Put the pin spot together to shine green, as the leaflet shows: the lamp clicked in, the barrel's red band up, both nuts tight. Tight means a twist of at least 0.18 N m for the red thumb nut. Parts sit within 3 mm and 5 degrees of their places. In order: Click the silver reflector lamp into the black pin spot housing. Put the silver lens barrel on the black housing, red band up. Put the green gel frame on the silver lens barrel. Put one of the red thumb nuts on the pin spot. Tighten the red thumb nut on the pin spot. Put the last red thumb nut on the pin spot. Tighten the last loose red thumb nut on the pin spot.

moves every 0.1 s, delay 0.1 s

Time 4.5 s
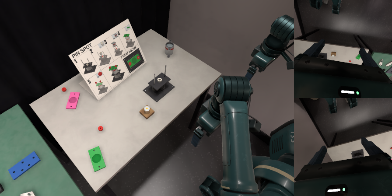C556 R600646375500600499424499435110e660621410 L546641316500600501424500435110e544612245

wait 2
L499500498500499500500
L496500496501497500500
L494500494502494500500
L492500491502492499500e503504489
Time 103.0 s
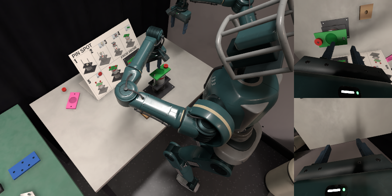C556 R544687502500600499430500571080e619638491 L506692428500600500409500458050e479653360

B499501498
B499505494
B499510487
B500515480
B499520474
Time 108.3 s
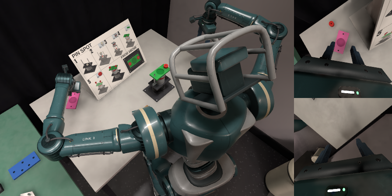C556 R575687476499600500474500596080e635638429 L391714411477588541597517517050e418663317

L462517534508481493500
L465519532508483493500
L470519528507485494500
L481519519505490497500
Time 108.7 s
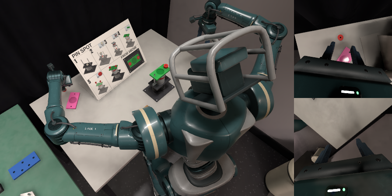C556 R575686476499600500474500596080e635638429 L375722425475586545590503544050e419667334

L492517511503496499500
L498510504501499500500
hold
hold
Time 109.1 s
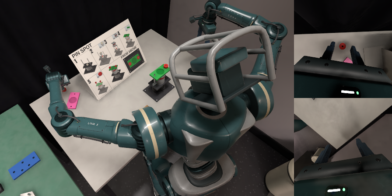C556 R575686476499600500474500596080e635638429 L371728428474585546587500550050e420669338

L501500501
hold
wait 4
L500505502
L499512504
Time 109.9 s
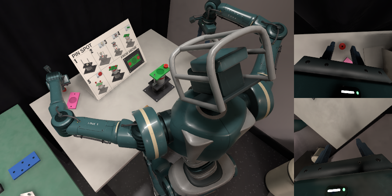C556 R575687476499600500474500596080e635638429 L371728429474585546587500550050e420670338

L499518504
L499520502
L500518501
L500514500
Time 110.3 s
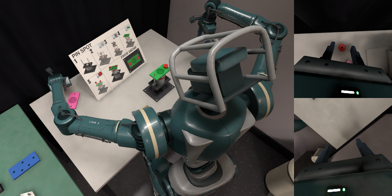C556 R575687476499600500474500596080e635638429 L371735430474585546587500550050e421673341

L500508500
L500503500
hold
hold
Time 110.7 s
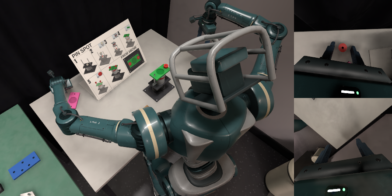C556 R575686476499600500474500596080e635638429 L371738430474585546587500550050e422674342

L500501500500500500460
L500501500500500500460
L499501499500500500460
L498501499500500500465
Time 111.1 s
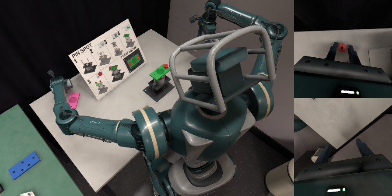C556 R575687476499600500474500596080e635638429 L371738430474585547587499549026e422674341

hold
hold
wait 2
L500493501
L501483500
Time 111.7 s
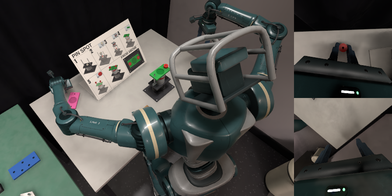C556 R575687476499600500474500596080e635638429 L371738430474585546587500550024e421674341

L507471494
L515464487
L525467479500501500500
L533473472
